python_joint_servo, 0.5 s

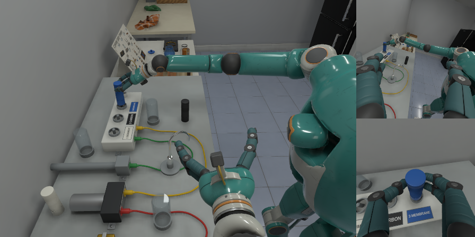R joints 65 52 -34 53 43 -40 112, 776 -459 976, 84 -14 -53, -14 -99 4, 29, tips 0 -24 145, 12 23 146, -12 22 146. L joints 47 43 10 104 -58 79 -113, 437 149 1204, 2 -100 -7, -97 -3 25, 126, tips 0 75 145, 12 -74 147, -12 -74 147. Torso joints 472. Base. Camera 513 505 1554, 0 -78 -63, -100 2 -2
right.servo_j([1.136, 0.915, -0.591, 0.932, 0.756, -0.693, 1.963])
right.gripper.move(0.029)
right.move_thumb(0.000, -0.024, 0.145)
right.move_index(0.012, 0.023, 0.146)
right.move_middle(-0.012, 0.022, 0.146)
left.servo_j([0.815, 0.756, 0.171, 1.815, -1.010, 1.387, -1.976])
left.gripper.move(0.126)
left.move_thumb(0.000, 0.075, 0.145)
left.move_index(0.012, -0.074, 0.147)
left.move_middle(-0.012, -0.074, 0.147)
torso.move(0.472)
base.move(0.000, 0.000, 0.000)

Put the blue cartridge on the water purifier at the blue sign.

right.servo_j([1.108, 0.874, -0.589, 0.876, 0.735, -0.629, 1.955])
right.gripper.move(0.015)
right.move_thumb(0.000, 0.009, 0.129)
right.move_index(0.012, -0.003, 0.135)
right.move_middle(-0.012, -0.004, 0.135)
left.servo_j([0.818, 0.756, 0.169, 1.811, -1.011, 1.387, -1.976])
